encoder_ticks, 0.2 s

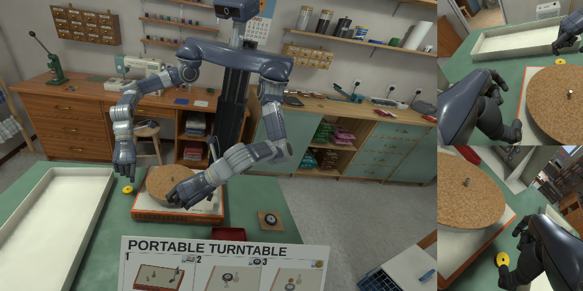R joints 53 66 -84 85 75 -50 -12, 573 -170 76, 7 9 -99, 76 64 11, 38, tips 15 10 114, 15 83 115, 6 43 74, -10 40 66, -22 38 59. L joints 22 62 -48 61 71 -75 -9, 618 69 132, -21 -29 -93, -80 60 0, 38, tips 15 -10 114, 15 -83 115, 6 -44 75, -9 -40 66, -22 -39 60. Torso joints 571. Base. Camera 1001 256 634, -80 -21 -56, -35 93 14
2649,2795,1088,3018,2898,1474,1906,38,15,10,114,15,83,115,6,43,74,-10,40,66,-22,38,59,2296,2759,1505,2738,2850,1196,1950,38,15,-10,114,15,-83,115,6,-44,75,-9,-40,66,-22,-39,60,571,0,0,2048

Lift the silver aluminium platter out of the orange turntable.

2732,2752,1084,3144,2873,1514,1947,38,15,10,114,15,83,115,6,43,75,-10,40,66,-21,39,59,2297,2739,1545,2672,2926,1177,1906,38,15,-10,114,15,-83,115,6,-44,75,-10,-40,66,-21,-39,60,570,0,0,2048
